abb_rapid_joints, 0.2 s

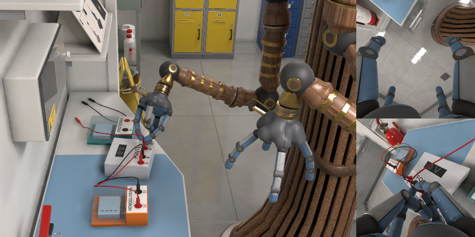R joints 59 -9 -52 119 39 -85 123, 612 -72 114, 48 64 -60, -34 -49 -80, 0, tips 0 35 121, 10 0 178, 0 39 179, -10 0 179. L joints -76 -63 102 144 82 -113 106, 372 455 317, 9 -5 -99, -31 -95 2, 195, tips 0 110 179, 110 0 179, 0 -110 179, -110 0 179. Torso joints 485. Base. Camera 911 1438 1127, -23 -82 -52, -97 25 3
T_ROB_R: MoveAbsJ [59.0,-8.8,-51.7,119.3,38.7,-85.1,123.1], vmax, fine, tool0;
T_ROB_R: g_MoveTo 0.0;
T_ROB_R: Set_thumb [0.0,34.6,120.8];
T_ROB_R: Set_index [10.4,0.1,178.3];
T_ROB_R: Set_middle [-0.2,39.4,178.8];
T_ROB_R: Set_ring [-10.4,-0.1,178.6];
T_ROB_L: MoveAbsJ [-75.9,-62.8,102.5,143.6,81.9,-113.0,106.2], vmax, fine, tool0;
T_ROB_L: g_MoveTo 195.4;
T_ROB_L: Set_thumb [0.0,109.8,178.8];
T_ROB_L: Set_index [109.9,0.0,178.8];
T_ROB_L: Set_middle [0.0,-109.8,178.8];
T_ROB_L: Set_ring [-109.8,0.0,178.8];
Set_torso [484.7];
Set_base [0.0,0.0,0.0];

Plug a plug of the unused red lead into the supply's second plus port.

T_ROB_R: MoveAbsJ [58.9,-8.5,-51.8,119.5,38.2,-85.8,123.7], vmax, fine, tool0;
T_ROB_R: Set_thumb [0.0,34.4,121.3];
T_ROB_R: Set_index [-2.6,0.3,170.5];
T_ROB_R: Set_middle [0.1,39.1,178.5];
T_ROB_R: Set_ring [2.5,0.2,170.8];
